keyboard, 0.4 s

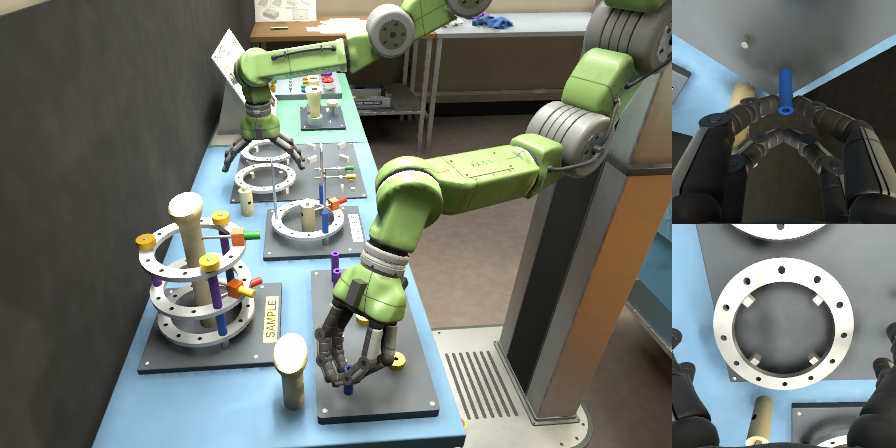R -183 524 1077, -1 100 9, 100 0 8, 126, tips 18 -95 132, 18 95 133, -18 94 134, -18 -96 133. L 7 505 416, -33 86 -38, 76 0 -65, 8, tips 18 13 146, 18 -11 146, -18 -5 146, -18 5 146. Base. Camera 564, 0 54 84, 100 0 0

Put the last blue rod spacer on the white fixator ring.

L> a14 r51 w43 e6 l1 x8
